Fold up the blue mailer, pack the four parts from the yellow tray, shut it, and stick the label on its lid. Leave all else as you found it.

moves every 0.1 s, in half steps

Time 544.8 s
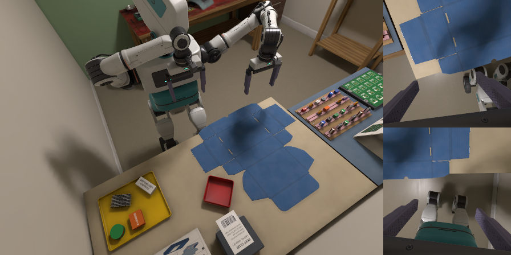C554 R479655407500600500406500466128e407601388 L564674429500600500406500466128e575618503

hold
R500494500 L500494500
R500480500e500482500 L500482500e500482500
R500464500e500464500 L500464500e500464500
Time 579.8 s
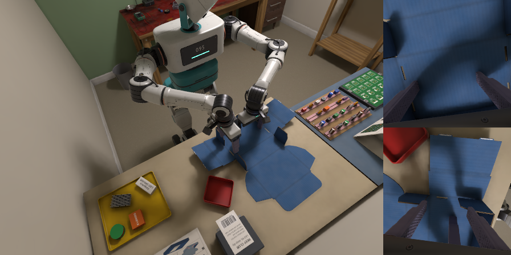C554 R521689362514599505451503587089e440618380 L548706384501600499413500450128e582638451

hold
R497516499
L501524502
L506492504503496501500
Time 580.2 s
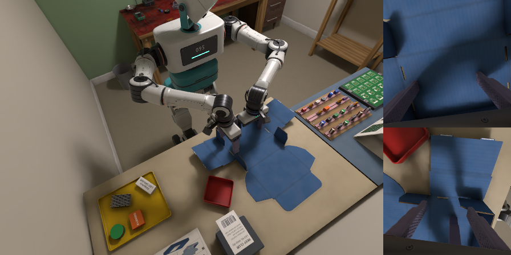C554 R521689361514599504451503587089e440618380 L548706384500600500413500450128e582638451

L512454507501494502496
L516422515498494501500
L513416527500496500493
L506428541e526458527
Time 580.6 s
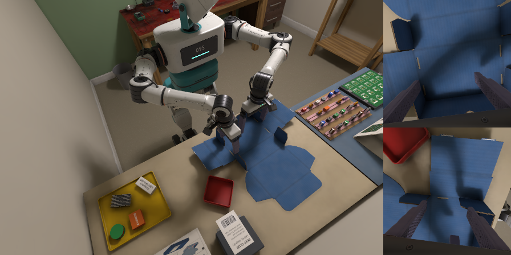C554 R521689361514599504451503587089e440618380 L551691389500600499415500447121e585632454

L494442554
L474468566
L456492565
L459512548
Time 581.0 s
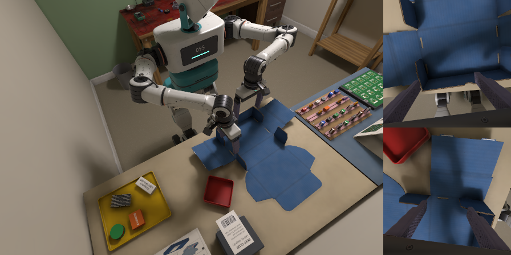C554 R521689361514599504451503587089e440618380 L545685402500600499415500447121e591627460

L471526527501500502497
L485536511
R498510501498498501511 L496536500
R501492497499496498500 L499530498
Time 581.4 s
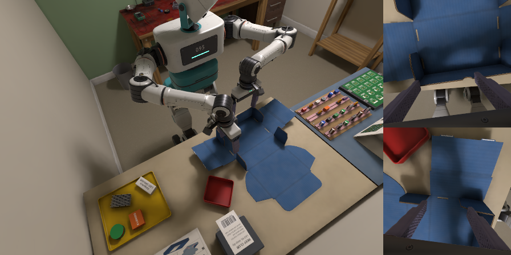C554 R521689361514599504450503587089e440618380 L542688405500600499415500447121e592629460

R509474487497492495500 L500532496
R528478456497494493500
R543498431495498494500
R547518427495502494500
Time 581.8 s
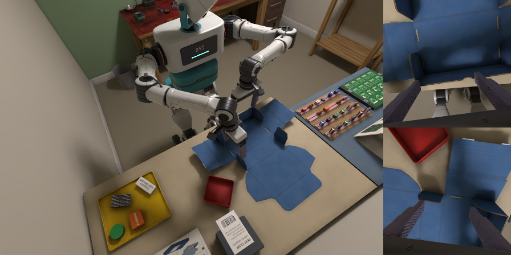C554 R528686352519598502448508585100e445619381 L542688404500600499415500447121e592629460

R541528436495502494500
R525550459500500500500
R511566481504498505500
R503550492
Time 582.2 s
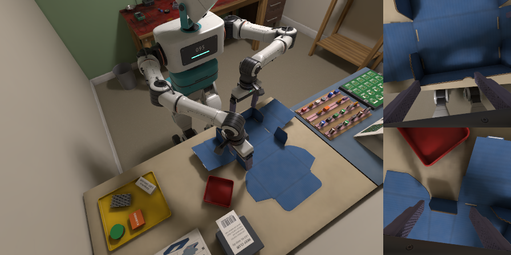C554 R532696345518598504447506585100e456627382 L542688404500600499415500447121e591629460

R502520495
hold
hold
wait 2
R502506495
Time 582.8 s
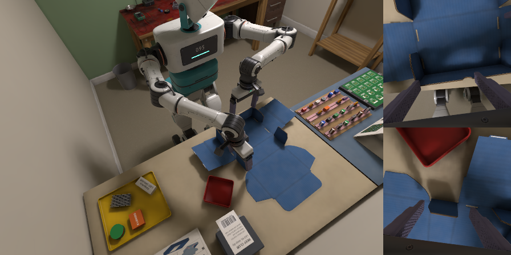C554 R532696345518598503448507585100e456628382 L542688404500600499415500447121e592629460

hold
hold
hold
R497502504503500501500
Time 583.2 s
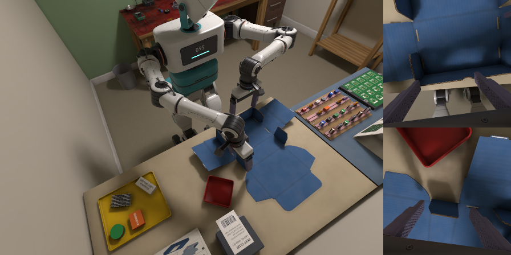C554 R532697345518598503448507585100e457628383 L542688404500600499415500447121e592629460

R492500511505500502500
R490492516506500504500
R488484517510498506500
R485476520512496507500
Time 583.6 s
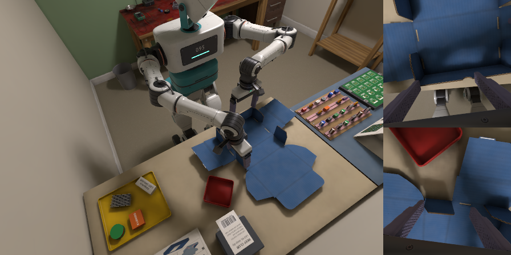C554 R530694347516598507447502585101e456627382 L542688404500600499415500447121e592629460

R483472526515496508500
R478472533514498511500
R475476541514498511500e490480502
R468490553512496507500e465478492
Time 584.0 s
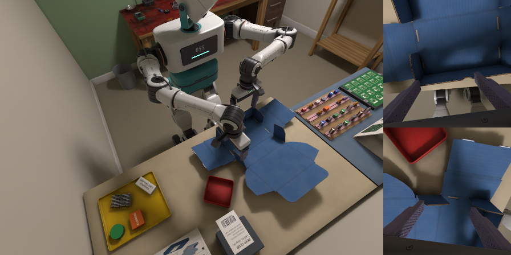C554 R525686354511598515446493584102e455622383 L542688404500600499415500447121e592629460

R462498560510498506500
R459510564510498506500
R461522558510498506481
R473534541510498506500
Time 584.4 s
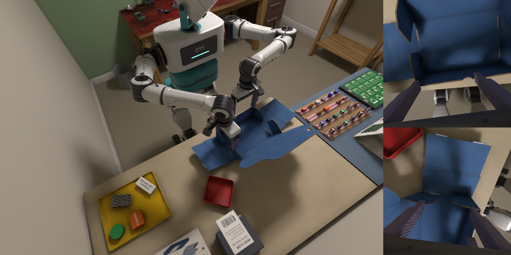C554 R518685366510598516445492583100e442618380 L542688405500600499415500447120e591629460

R484542523510500506475
R495546509505500506500
R500548500498502505470
R503540492493502503500
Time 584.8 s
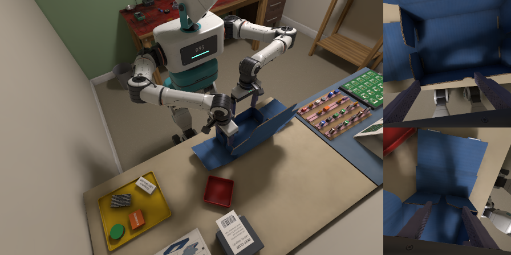C554 R517688369510599513446495584067e439619380 L542688405500600499415500447120e591629460

R505532487490502502500
R506532488495502504500
hold
hold
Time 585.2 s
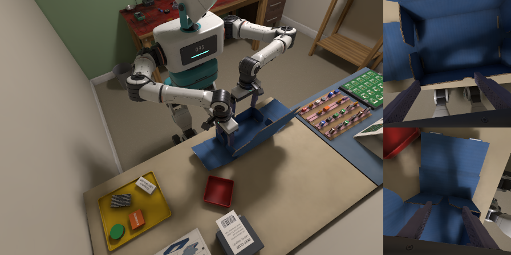C554 R518688368511599507447500585067e438617380 L542688405500600499415500447120e591629460

R501532493
R501532493504500505495
R499532494
R498534496507498506489
R497532499
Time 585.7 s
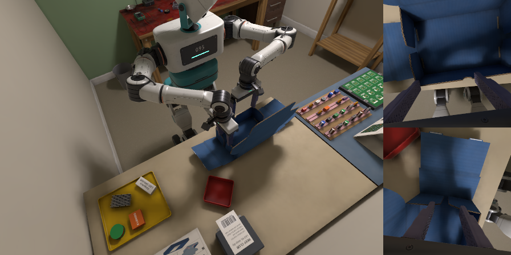C554 R518689368510599507446499584054e439617380 L542688405500600499415500447120e591629460

R498528501507500506500
hold
R497528499
hold
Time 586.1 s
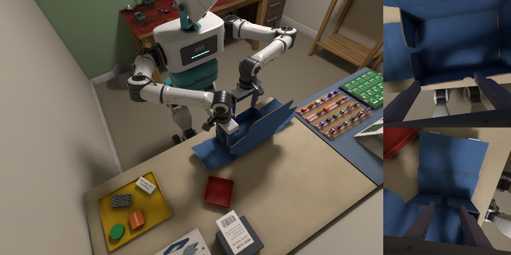C554 R517689368509599508446498584054e439618380 L542688405500600499415500447120e591629460

hold
L509498496501500502480
L523470498500500500460
L560464505495500503460
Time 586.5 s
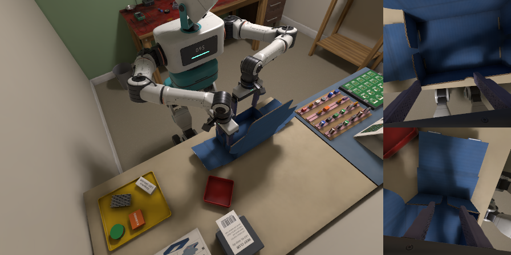C554 R517689368509599509446497584054e439618380 L544686405500600500415500447108e592628461

L596480516490500502460
L617496522490500502460
L620502525490500502460e555510593
L620504525490500502466e546510593
